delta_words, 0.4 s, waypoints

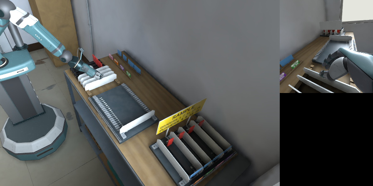R -207 830 963, 51 71 49, 64 7 -76, 15, tips 16 32 124, 24 62 125, 7 62 125. Base. Camera 948, 5 72 70, 100 -7 0

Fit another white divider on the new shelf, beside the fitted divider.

R right 1 down 55 away 5 tipaway 0 close 1t501500500i500500500 B500500500
